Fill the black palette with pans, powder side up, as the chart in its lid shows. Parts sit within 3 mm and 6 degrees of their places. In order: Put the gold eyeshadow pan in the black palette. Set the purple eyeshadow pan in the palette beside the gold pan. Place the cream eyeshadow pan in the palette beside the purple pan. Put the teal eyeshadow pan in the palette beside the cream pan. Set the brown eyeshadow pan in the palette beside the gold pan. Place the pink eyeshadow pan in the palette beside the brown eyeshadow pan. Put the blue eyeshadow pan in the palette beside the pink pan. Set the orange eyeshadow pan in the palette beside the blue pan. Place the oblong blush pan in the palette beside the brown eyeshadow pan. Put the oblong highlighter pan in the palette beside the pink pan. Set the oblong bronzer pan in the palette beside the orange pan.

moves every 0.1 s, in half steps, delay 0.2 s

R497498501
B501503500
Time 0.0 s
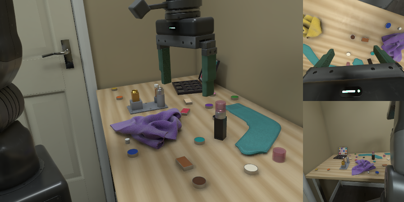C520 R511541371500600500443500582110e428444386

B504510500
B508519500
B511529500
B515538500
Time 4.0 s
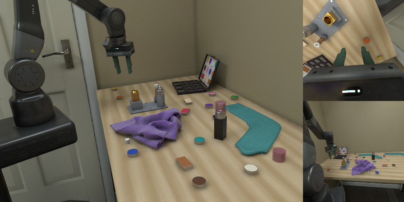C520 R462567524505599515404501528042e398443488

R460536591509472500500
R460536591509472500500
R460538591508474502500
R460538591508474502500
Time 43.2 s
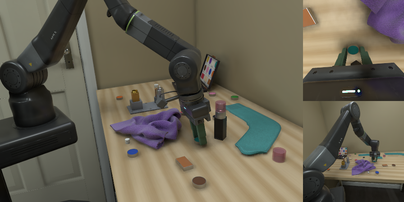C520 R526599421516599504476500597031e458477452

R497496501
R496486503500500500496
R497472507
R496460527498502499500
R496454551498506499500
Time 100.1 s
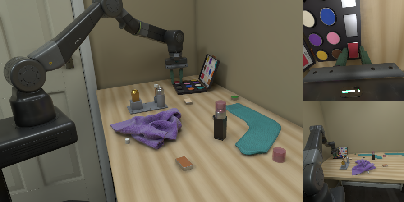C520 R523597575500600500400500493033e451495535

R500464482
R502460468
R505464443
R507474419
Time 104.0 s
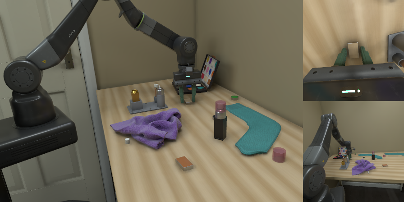C520 R528599507501600500400501491038e458480501

R498498499
hold
R497490501
R498474504500500500495
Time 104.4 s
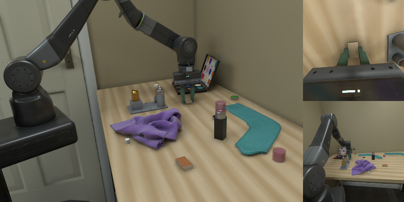C520 R528599507500600500400500491027e458480501

R497460516
R495452535
R493452558
R490464583
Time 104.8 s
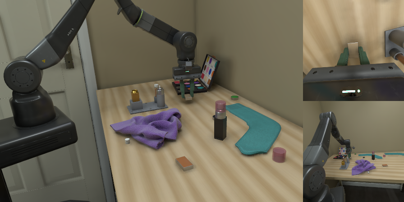C520 R528593510500600500400500492027e456477501

R488478601
R489486608
R488494607500502500500
R489502605
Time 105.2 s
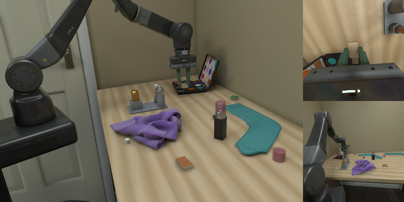C520 R527586529500600500400500492027e452476509

R489510599
R491520591
R492526569
R496528538
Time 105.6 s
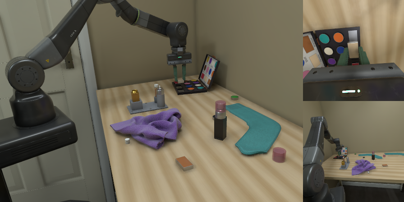C520 R525588552500600499400500492027e450481521

R499520513
hold
hold
hold
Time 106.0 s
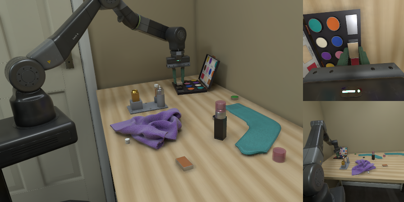C520 R524593559500600500400500492027e451487527

hold
hold
R499500497
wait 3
R498504499500502500500
R498512499
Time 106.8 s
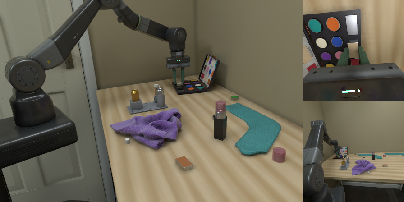C520 R524593559500600500400500492027e451487527

R498516499
R498512499
R498508499
R498506499
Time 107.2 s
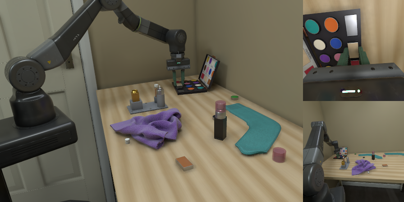C520 R524596559500600500400500493027e452488527

R498504499
hold
hold
R498498499500500500510
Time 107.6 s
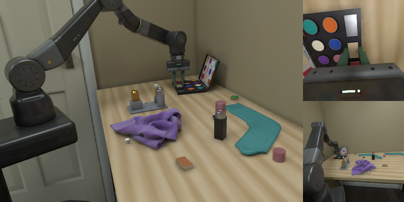C520 R524598559500600500400500493027e452489527

R498498499500500500506
hold
hold
hold
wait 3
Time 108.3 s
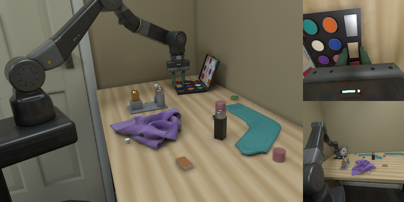C520 R524598559500600500400500493033e452489527

R499488497
R497476492
R498466477
R497462459
R496462432502496501500
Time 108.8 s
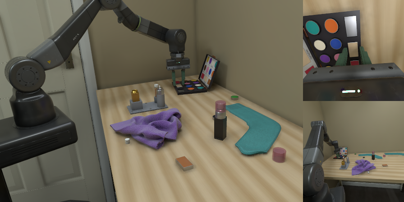C520 R524593557500600500400500493033e451486525

R497464412502494501500
R496470401500496500500
R493476397500496500500
R493478397500494500500
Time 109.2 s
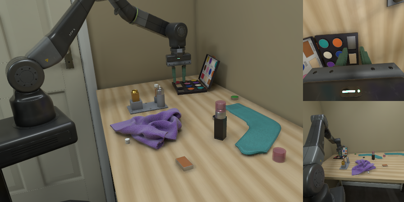C520 R523587542500600501400500491033e450479518

R495480396500494500500
R495484396500494500500
R494484395498494499500
R494484395498496499500
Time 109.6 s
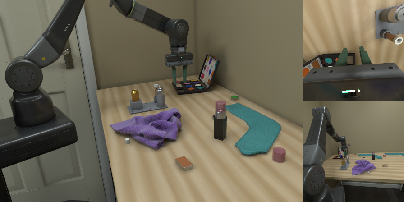C520 R522582519500600501401500486033e448471505

R493486397499496502500
R493488397499494502500
R494488395500494500500
R494488395500496500500
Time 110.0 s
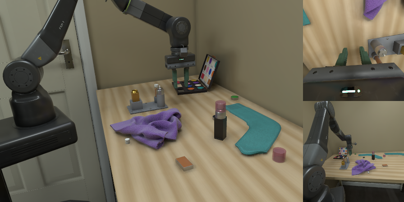C520 R521580496500600501402500482033e446466493

R493490397498496499500
R491492396498494499500
R491492396500494500500
R491494396500496500500
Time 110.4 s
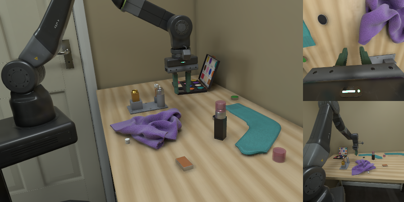C520 R519577470500600501402500478033e446463479

R491498396498496499500
R491500396498494499500
R491502396
R488506397500496500500
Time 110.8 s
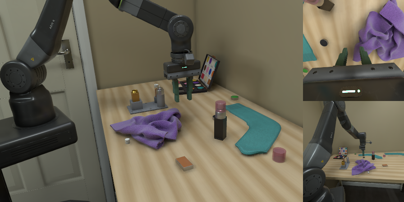C520 R518577449500600501403500475033e446463471

R488512397500494500500
R487516399498496499500
R487518399498496499500
R485522400498496499500
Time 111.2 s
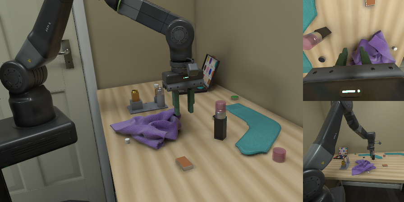C520 R515579426500600502404500471033e447466459

R487528401498496499500
R486534407
R487536419498496499500
R490532445
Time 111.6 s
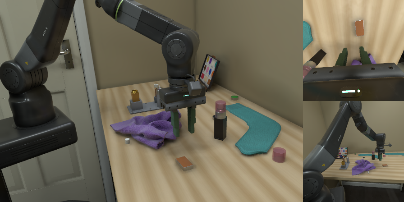C520 R513585404500600501405500468033e450471447

R494526471
R498514490
hold
hold
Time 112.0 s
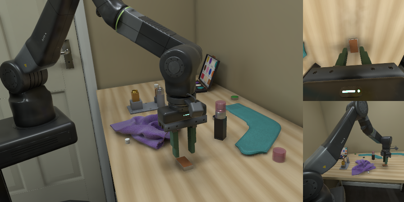C520 R511592393500600501406500467033e452477439

hold
R497498501
hold
R496498503
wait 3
